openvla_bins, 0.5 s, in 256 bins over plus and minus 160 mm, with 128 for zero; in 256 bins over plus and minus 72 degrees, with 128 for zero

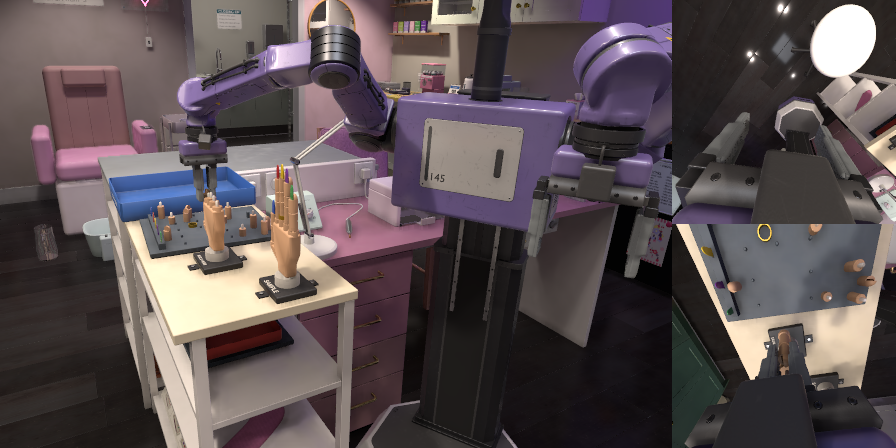R -294 -66 1115, -1 95 30, 88 -13 46, 16. L 292 36 586, -3 94 35, -86 -20 47, 94. Base. Camera 475, 2 -94 -35

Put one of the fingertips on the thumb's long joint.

128 118 125 128 128 128 0 128 128 128 128 128 128 255 128 128 128
